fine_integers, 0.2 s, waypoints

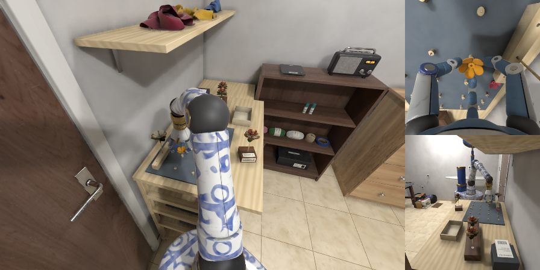R 531 -186 915, 7 1 -100, 96 27 7, 45, tips 0 -30 146, 27 15 146, -27 15 147. Base. Camera 6 98 1504, 60 -48 -65, -62 -78 0
53137,-18596,91453,18651,24674,721,4532,0,-3028,14647,2685,1545,14646,-2663,1532,14665,0,0,0

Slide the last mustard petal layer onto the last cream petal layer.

53137,-18596,97453,20280,23275,680,4201,0,-2878,14606,2639,1539,14578,-2505,1397,14587,46,52,0
